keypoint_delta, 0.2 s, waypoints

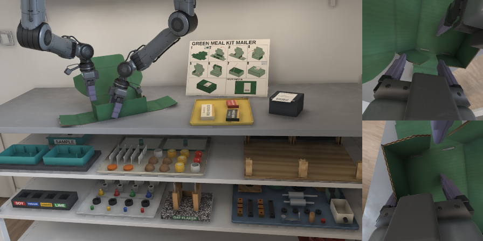R -350 514 1472, -39 91 -15, -36 0 93, 89. L -451 442 1521, 0 100 2, 38 2 -92, 83. Base. Camera 534, -2 36 93, 100 6 0

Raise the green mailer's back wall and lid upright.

R501506499497500504501500496 L506504484499498499503502491 B500500500
